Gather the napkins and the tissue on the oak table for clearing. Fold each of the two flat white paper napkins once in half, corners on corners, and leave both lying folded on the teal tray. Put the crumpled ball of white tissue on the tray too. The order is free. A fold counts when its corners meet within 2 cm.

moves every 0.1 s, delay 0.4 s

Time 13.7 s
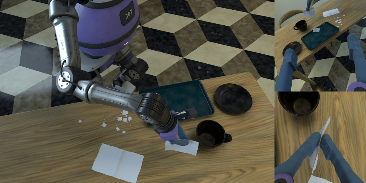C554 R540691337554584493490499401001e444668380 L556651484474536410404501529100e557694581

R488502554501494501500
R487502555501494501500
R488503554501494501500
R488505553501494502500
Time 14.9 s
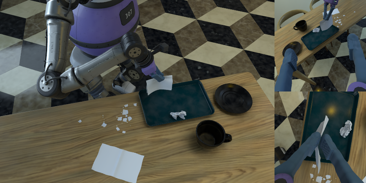C554 R523694408550586508517499402001e424679385 L556651484474536410404501529100e557694582

hold
hold
hold
hold
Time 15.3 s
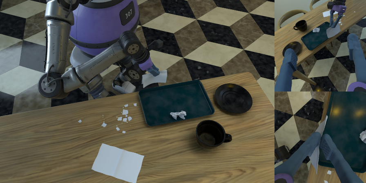C554 R521700418549587511522500402001e424682387 L556651484474536410404501529100e557694582

hold
R502504494504500500500
R503509488508500501500
R503512483511500503500
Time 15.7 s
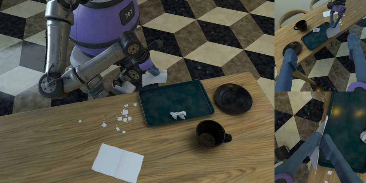C554 R521700418549587511522500402001e424682387 L556651484474536410404501529100e557694582

R504514480513500503500
R505513479513500502500
R504512480511500502500
R504510481510500503500
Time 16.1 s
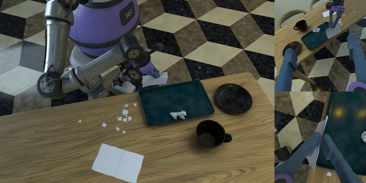C554 R522703414547586518522508403001e422681387 L556651484474536410404501528100e557694582

R505510482509500502500
R505511482505500501500
R504511481
R503511483
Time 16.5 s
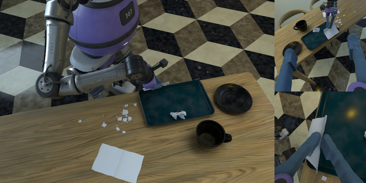C554 R524708405544583534521527406001e422682387 L556651484474536410404501528100e557694582

R503510486500500500500
R502506492
hold
hold
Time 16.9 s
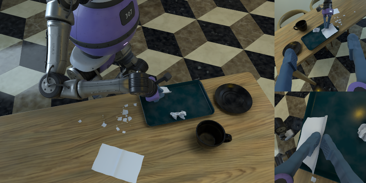C554 R526713397543581540521534408001e425683387 L556651484474536410404501528100e557694582

hold
R500500500500500500528
hold
hold
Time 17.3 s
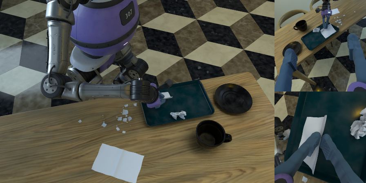C554 R526715394543581540521534408001e425683387 L556651484474536410404501528100e557694582

hold
hold
hold
hold
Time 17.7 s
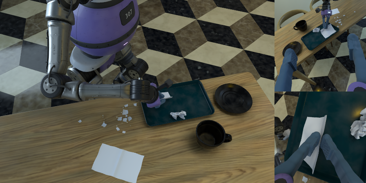C554 R526715394543581540521534408020e425683387 L556651484474536410404501529100e557694582

hold
R501495496500505501500e500501501
R502490492499510502500
R502486489498514502500
R502483485497517502500
R501484484497517503500
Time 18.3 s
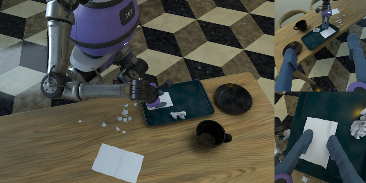C554 R527714393543582538518534408029e425683388 L556651484474536410404501529100e557694582

R498486484497517503500
R495490483497518502500
R492494482498518502500
R488497481498518502500
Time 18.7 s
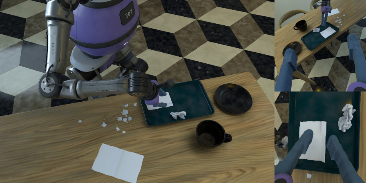C554 R527708387548584525494531405029e424680386 L556651484474536410404501529100e557694582

R486499481497518503500
R485501481497517503500
R485501481497517503500
R485501480497518502500
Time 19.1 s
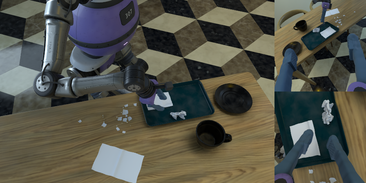C554 R524704379549587508467527409029e420678385 L556651484474536410404501529100e557694582

R484501480497518502500
R484501481498518503500
R484501481498518503500
R484501481497517503500
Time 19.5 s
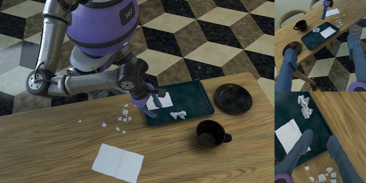C554 R517705371545589491443521421029e414675384 L556651484474536410404501529100e557694582

R484501481497517503500
R484501481497518503500
R483501481497518503500e499502501
R483501481497518503500
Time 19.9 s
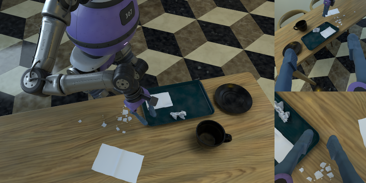C554 R510705362537590476423516438029e411673384 L556651484474536410404501529100e557694582

R484501481498518503500
R484501481498517503500
R484501482497517502500
R483500482497518503500
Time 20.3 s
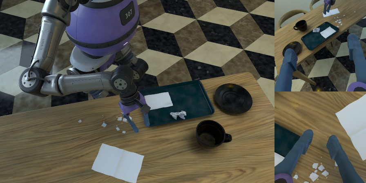C554 R502706353525590464408510462029e411673384 L556651484474536410404501529100e557694582

R483500482497518503500
R484501481497518503500
R484501482497518503500e505497497
R484501482497517503500e504492495
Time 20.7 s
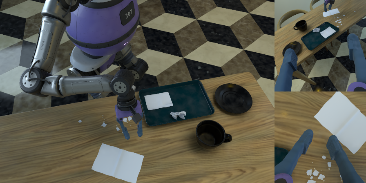C554 R495706345511589456401506487029e412673384 L556651484474536410404501529100e557694582

R484500483497517503500e503490494
R487500486498514502500e503489494
R490500490499510501500e501490496
R495500495499505501500e501494498
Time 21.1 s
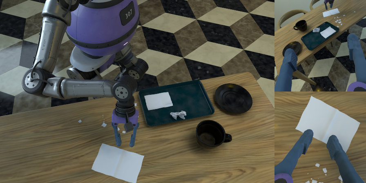C554 R488706337494587451401502514029e414672383 L556651484474536410404501528100e557694582

hold
R500500500500500500500
R500500500
R500502499
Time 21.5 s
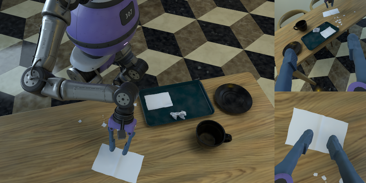C554 R483706332484586451405500530029e415668381 L556651484474536410404501528100e557694582

R499513495
R497526491
R496533489
R497534490
R498526495
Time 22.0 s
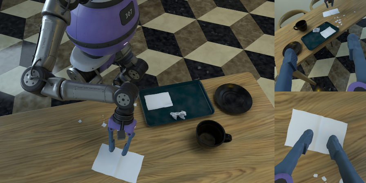C554 R483707332484586451405500530029e415668381 L556651484474536410404501529100e557694582

R500517499
R500508500
hold
hold
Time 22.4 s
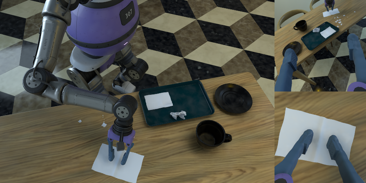C554 R482721328484586451405499530029e415672383 L556651484474536410404501528100e557694582

R500504500500501500490
R500504500500501500490
R500504500501500500490
R500503500501500500490
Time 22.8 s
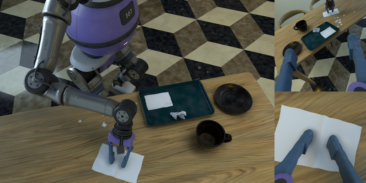C554 R482723327485586451405500530029e415673383 L556651484474536410404501529100e557694582

R500503500500500500491
R500502500500500500495
R499503500501500500495
R499503500501500500495
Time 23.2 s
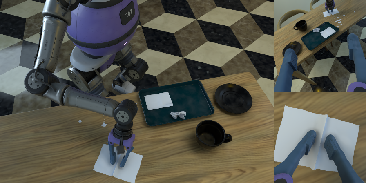C554 R482724327484586451405500531009e416673383 L556651484474536410404501529100e557694582

R500502500500500500500
hold
hold
hold
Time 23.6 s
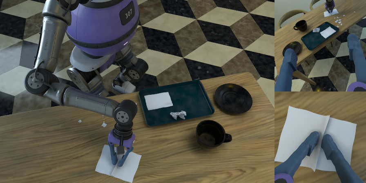C554 R482724327484586451405500531001e416673383 L556651484474536410404501529100e557694582

hold
hold
hold
hold
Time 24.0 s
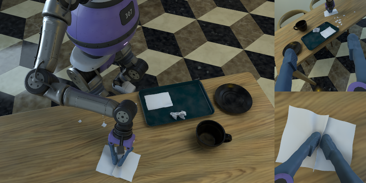C554 R482724327484586451405500531001e416673383 L556651484474536410404501529100e557694582

hold
hold
hold
hold
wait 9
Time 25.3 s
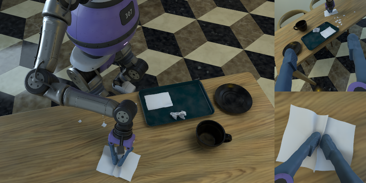C554 R482724327484586451405500531001e416673383 L556651484474536410404501529100e557694582

hold
hold
hold
hold
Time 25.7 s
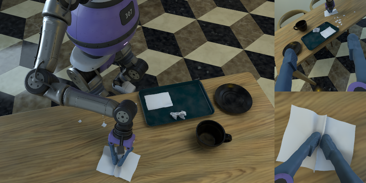C554 R482724327484586451405500531001e416673383 L556651484474536410404501529100e557694582

hold
hold
hold
hold
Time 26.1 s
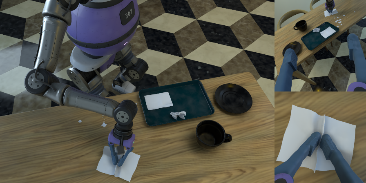C554 R482724327484586451405500531001e416673383 L556651484474536410404501529100e557694582

hold
hold
hold
hold
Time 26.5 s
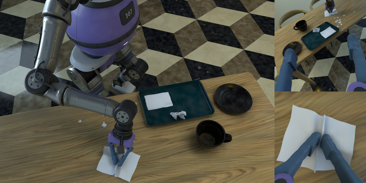C554 R482724327484586451405500531001e416673383 L556651484474536410404501529100e557694582

hold
hold
hold
hold
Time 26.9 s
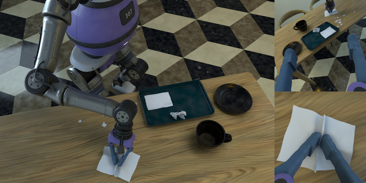C554 R482724327484586451405500531001e416673383 L556651484474536410404501529100e557694582

hold
hold
hold
hold
hold
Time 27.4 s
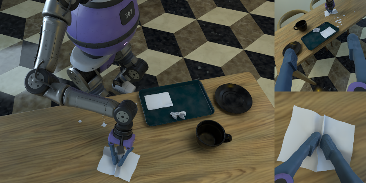C554 R482724327484586451405500531001e416673383 L556651484474536410404501529100e557694582

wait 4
R500490500500495500500
R500478500500490500500
R500465500500487500500
R502459501500484500500
R504459502500482500500
R505463505500482500500
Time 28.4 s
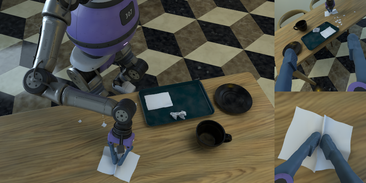C554 R482719327488586450403500523001e413670382 L556651484474536410404501529100e557694582

R509470511501482500500
R513477517501482500500
R518485523500482500500
R521491528500482500500
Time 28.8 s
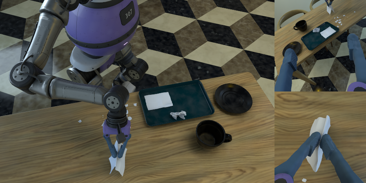C554 R483702329501585448400500497001e406661380 L556651484474536410404501529100e557694582

R525496532500482500500
R527499535500482500500
R527501536501482500500
R527500536501482500500
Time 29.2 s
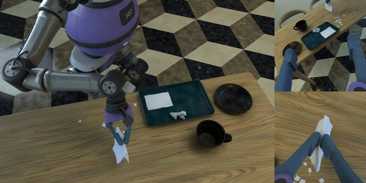C554 R491694339516586451405500470001e404657380 L556651484474536410404501529100e557694582

R527500536500482500500
R527500536500482499500
R527500536500482499500
R527500536500482500500
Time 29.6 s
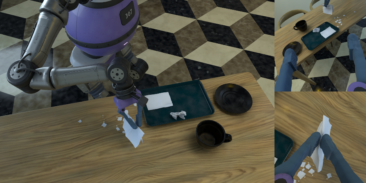C554 R503694354528586457417500445001e408661380 L556651484474536410404501529100e557694582

R527501536501482500500
R526501537501482500500
R526500537500482500500
R527500537500482500500
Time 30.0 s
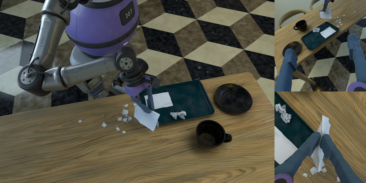C554 R513694369538585465432500426001e414665380 L556651484474536410404501528100e557694582

R526500536500482499500
R526501536500482499500
R526503537501482500500
R526504537501482500500
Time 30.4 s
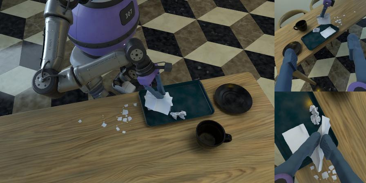C554 R527694387547586478458500409001e427672381 L556651484474536410404501528100e557694582

R526505536500482500500
R525506536500482500500
R525507536500482499500
R524508534500482499500
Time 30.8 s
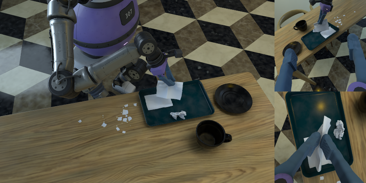C554 R538695403551586492485500401001e439675383 L556651484474536410404501528100e557694582

R519508528500486500500
R514506520500490500500
R507503511
R502501503501498499500
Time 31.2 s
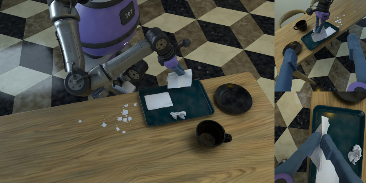C554 R549698419552585506512500401001e451678387 L556651484474536410404501528100e557694582

hold
R499500499500500500500
hold
hold
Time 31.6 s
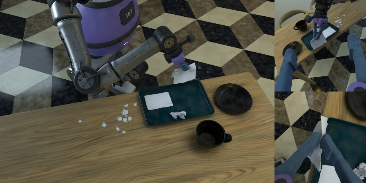C554 R553700425551585511522500402001e455679389 L556651484474536410404501528100e557694582

R500500500
hold
R500501499501500500500
R501504495504500501500
